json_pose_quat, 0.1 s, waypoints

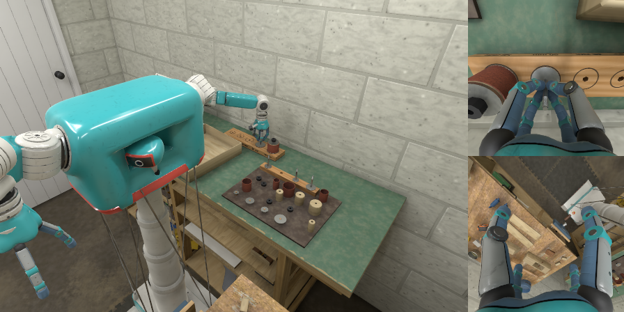R 298 -379 454, 1 -9 -100, 2 100 -9, 126, tips 0 -73 123, 72 0 123, 0 72 123, -72 0 123. L -15 737 67, 0 0 -100, -72 -69 0, 8, tips 0 10 123, 10 0 123, 0 -11 124, -10 0 123. Base. Camera 775 -360 901, -55 61 -58, 75 66 -1
{"right": {"position": [0.298, -0.379, 0.454], "rotation": [0.005, 0.011, 0.999, -0.044], "gripper": 0.126, "thumb": [0.000, -0.073, 0.123], "index": [0.072, 0.000, 0.123], "middle": [0.000, 0.072, 0.123], "ring": [-0.072, 0.000, 0.123]}, "left": {"position": [-0.015, 0.737, 0.067], "rotation": [0.001, 0.920, -0.391, -0.001], "gripper": 0.008, "thumb": [0.000, 0.010, 0.123], "index": [0.010, 0.000, 0.123], "middle": [0.000, -0.011, 0.124], "ring": [-0.010, 0.000, 0.123]}, "base": [0.000, 0.000, 0.000]}

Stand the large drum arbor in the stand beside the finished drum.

{"right": {"position": [0.299, -0.378, 0.454], "rotation": [0.002, 0.010, 0.999, -0.040]}, "left": {"position": [-0.010, 0.735, 0.097], "rotation": [-0.003, 0.920, -0.391, 0.003], "gripper": 0.025, "thumb": [0.000, 0.022, 0.123], "index": [0.022, 0.000, 0.123], "middle": [0.000, -0.023, 0.123], "ring": [-0.022, 0.000, 0.123]}, "base": [0.001, 0.000, 0.000]}
